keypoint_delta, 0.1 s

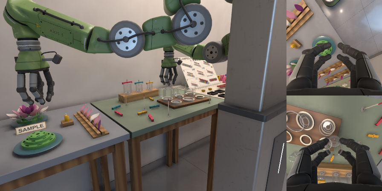R 147 202 1043, -1 100 -1, -73 -1 -69, 25, tips 19 -20 146, 18 21 146, -18 19 146, -18 -19 146. L -337 143 537, 0 100 0, -5 0 -100, 16, tips 18 16 146, 18 -16 146, -18 -16 146, -18 16 146. Base. Camera 1149, -1 26 97, 100 4 0

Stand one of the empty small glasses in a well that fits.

R532490545492501487509501514t500510497i500485495m500485495r500515495 L500500500500500496500500505i500499500m500499500r500501500 B500500500
